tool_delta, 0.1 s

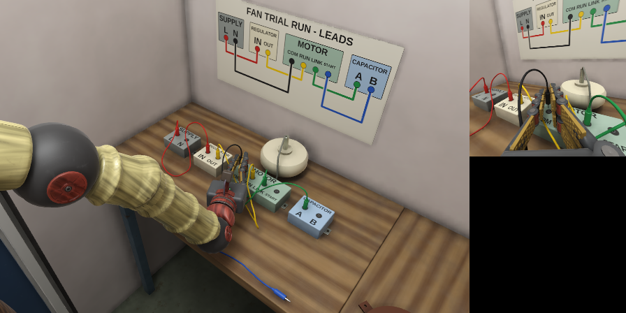R 23 686 758, 23 8 97, 97 0 -23, 10. Base. Camera 1597, 1 66 75, 100 -1 0

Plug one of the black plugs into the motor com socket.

R497501499500500500490
